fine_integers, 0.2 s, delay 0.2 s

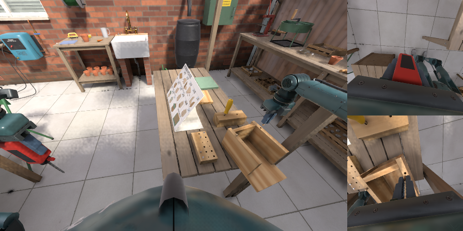R 532 -449 190, 0 1 -100, 16 -99 -1, 6. L 296 397 321, 0 -1 -100, 1 -100 1, 42. Base. Head 0 44. Camera 112 0 633, 72 0 -70, 0 -100 0
53176,-44919,19009,-31239,-2477,-17,610,29570,39727,32057,31282,96,-78,4179,0,0,0,3,7684

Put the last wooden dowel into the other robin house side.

53207,-44903,18684,-31258,-2475,-45,0,29561,39711,32160,31284,95,-80,3185,21,2,4,-4,7684
